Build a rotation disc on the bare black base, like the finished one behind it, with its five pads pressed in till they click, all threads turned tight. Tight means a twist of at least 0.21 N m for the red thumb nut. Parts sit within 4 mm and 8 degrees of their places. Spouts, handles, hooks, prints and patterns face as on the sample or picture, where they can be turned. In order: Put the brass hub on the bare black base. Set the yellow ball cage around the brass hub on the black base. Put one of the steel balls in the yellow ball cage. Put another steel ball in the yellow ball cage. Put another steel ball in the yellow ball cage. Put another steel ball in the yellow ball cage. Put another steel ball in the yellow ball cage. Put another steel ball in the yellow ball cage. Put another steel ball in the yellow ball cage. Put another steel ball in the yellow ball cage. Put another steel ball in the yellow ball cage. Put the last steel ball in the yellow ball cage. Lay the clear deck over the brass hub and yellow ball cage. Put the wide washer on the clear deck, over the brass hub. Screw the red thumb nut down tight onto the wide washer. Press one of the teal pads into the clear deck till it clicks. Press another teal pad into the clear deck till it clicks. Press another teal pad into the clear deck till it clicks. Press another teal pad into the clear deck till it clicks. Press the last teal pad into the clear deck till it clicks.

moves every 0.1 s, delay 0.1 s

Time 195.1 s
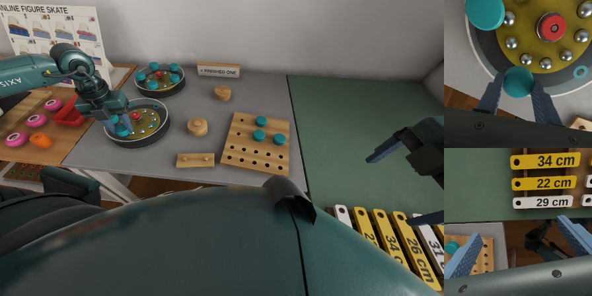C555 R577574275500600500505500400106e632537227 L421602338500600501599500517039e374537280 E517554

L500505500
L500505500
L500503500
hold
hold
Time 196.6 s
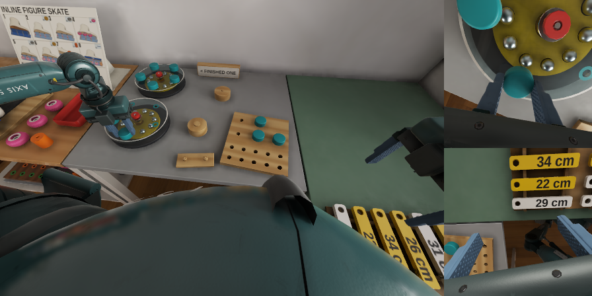C554 R577574275500600500505500400106e632537228 L421605338500600502599500517039e374538281 E517554

L499502499
L499498499
L500497499
hold
hold
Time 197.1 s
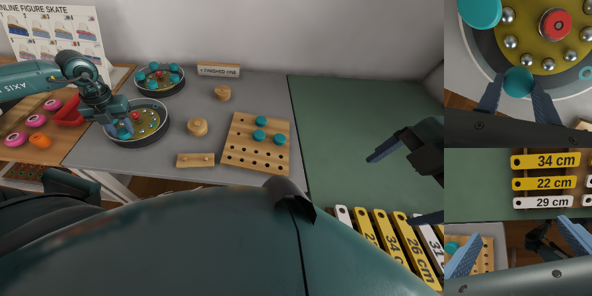C555 R577574275500600500505500400106e632537227 L421604337500600500599500517039e374538280 E517554

hold
L500498500500500500515
hold
hold
L500501500
L501495500
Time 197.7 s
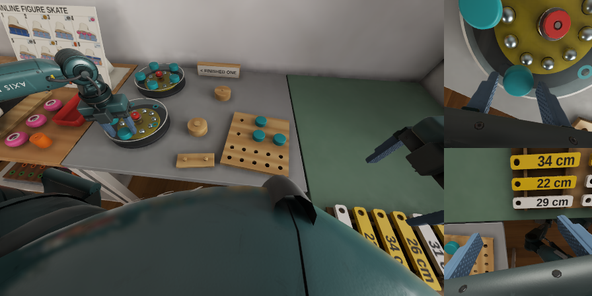C555 R577574275500600500505500400106e632537227 L421604337500600500599500517054e374537280 E517554

L503485500
L514483501
L530489501
L543495502e514491530
L549499502e519488535
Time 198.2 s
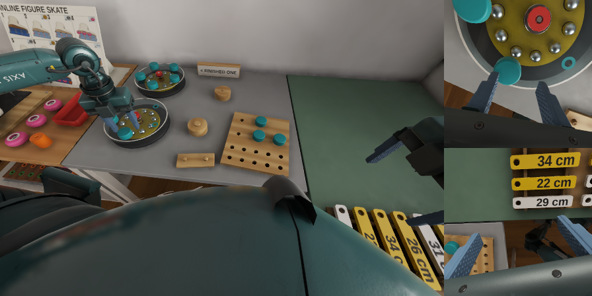C555 R577574275500600500505500400106e632537227 L428598338500600500599500517054e376536284 E517554

L551500501e522488537
L552500501500500499500e527490538
L551500502e531489537
L551501502e534491536
L551500502
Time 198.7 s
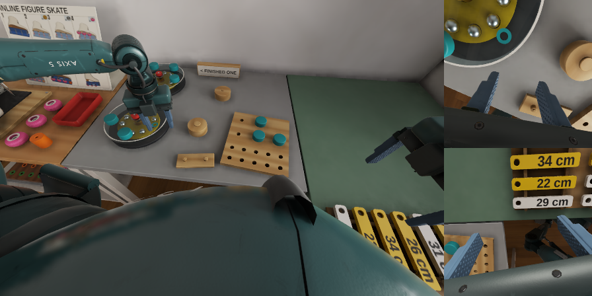C555 R577574275500600500505500400106e632537227 L455598338500600500599500517054e390530304 E517554

L551500501
L551500502
L551500502
L552500502e547496523
L551500502e547496519
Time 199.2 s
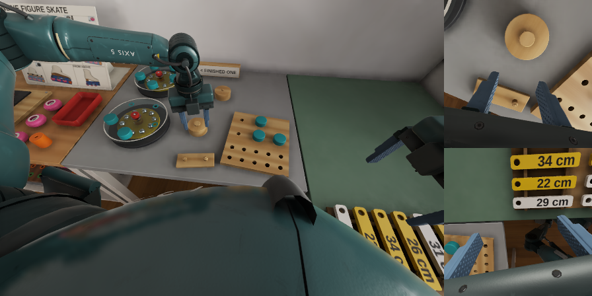C555 R577574275500600500505500400106e632537227 L483597339500600500599500517054e412528321 E517554

L550500502e546498515
L550500502
L550500502
L552500501
L549501501
